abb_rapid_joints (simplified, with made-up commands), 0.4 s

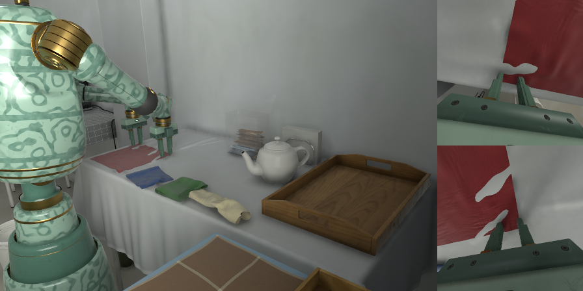R joints 57 -5 -64 46 72 -97 -13, 515 3 14, 0 0 -100, 100 -3 0, 30. L joints 53 30 -64 72 84 -95 -25, 519 227 18, 1 0 -100, -100 0 -1, 30. Torso joints 347. Base. Camera -334 -1142 495, 68 66 -31, 69 -72 -5
T_ROB_R: MoveAbsJ [56.7,-5.5,-63.7,46.2,71.9,-97.2,-12.9], v10, fine, tool0;
T_ROB_R: g_MoveTo 30.3;
T_ROB_L: MoveAbsJ [53.5,30.0,-64.1,71.8,83.5,-95.0,-25.1], v10, fine, tool0;
T_ROB_L: g_MoveTo 30.0;
Set_torso [346.7];
Set_base [0.0,0.0,0.0];

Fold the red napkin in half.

T_ROB_R: MoveAbsJ [56.5,-5.7,-63.8,45.2,71.4,-96.1,-13.3], v10, fine, tool0;
T_ROB_L: MoveAbsJ [53.2,29.7,-64.1,70.8,82.8,-94.1,-26.0], v20, fine, tool0;
Set_base [0.0,0.1,0.0];
